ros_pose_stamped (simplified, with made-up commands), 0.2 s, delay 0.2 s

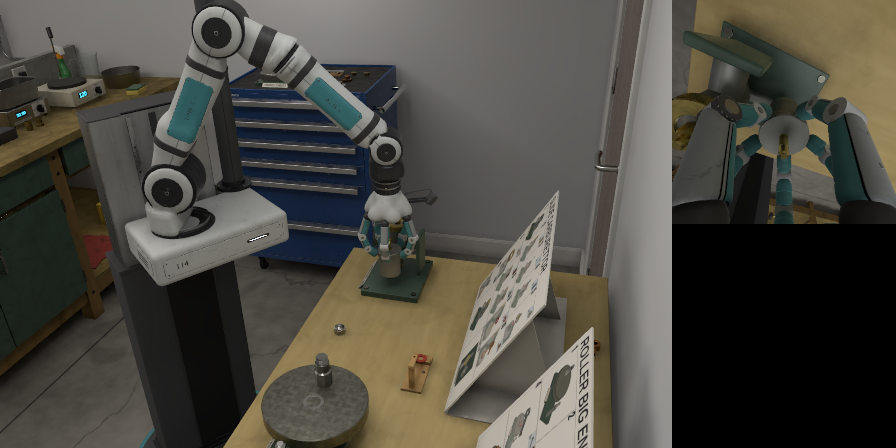R 336 379 109, 0 0 -100, 12 -99 0, 53, tips 0 -35 147, 33 -11 147, 20 28 147, -20 28 147, -33 -11 147. Base. Camera 1330 -375 831, -75 47 -46, 56 83 -7
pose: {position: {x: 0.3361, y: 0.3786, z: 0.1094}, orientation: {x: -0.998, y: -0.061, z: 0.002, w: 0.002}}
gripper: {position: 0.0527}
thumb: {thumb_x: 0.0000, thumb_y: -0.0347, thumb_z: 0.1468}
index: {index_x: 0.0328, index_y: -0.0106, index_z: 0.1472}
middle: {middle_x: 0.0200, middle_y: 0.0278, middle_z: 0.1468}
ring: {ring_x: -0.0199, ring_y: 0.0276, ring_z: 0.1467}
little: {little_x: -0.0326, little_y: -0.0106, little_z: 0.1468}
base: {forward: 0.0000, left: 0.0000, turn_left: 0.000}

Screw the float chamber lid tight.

pose: {position: {x: 0.3358, y: 0.3787, z: 0.1097}, orientation: {x: -1.000, y: -0.027, z: 0.003, w: 0.001}}
gripper: {position: 0.0358}
thumb: {thumb_x: 0.0000, thumb_y: -0.0197, thumb_z: 0.1408}
index: {index_x: 0.0128, index_y: -0.0046, index_z: 0.1372}
middle: {middle_x: 0.0081, middle_y: 0.0118, middle_z: 0.1378}
ring: {ring_x: -0.0079, ring_y: 0.0116, ring_z: 0.1377}
little: {little_x: -0.0136, little_y: -0.0046, little_z: 0.1378}
